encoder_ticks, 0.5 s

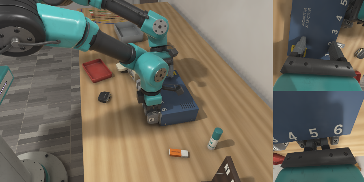R joints -13 65 73 -26 50 26, 759 -84 42, 1 0 -100, 10 -99 0, 15. L joints -10 69 49 10 56 -76, 828 50 92, 9 -49 -87, -98 -18 0, 69. Camera 645 -585 611, 9 73 -68, 99 -12 1
1895,2783,2879,1749,2613,2344,15,1937,2831,2608,2162,2683,1181,69

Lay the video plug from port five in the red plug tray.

1894,2770,2918,1742,2596,2358,0,1943,2849,2609,2168,2668,1179,70
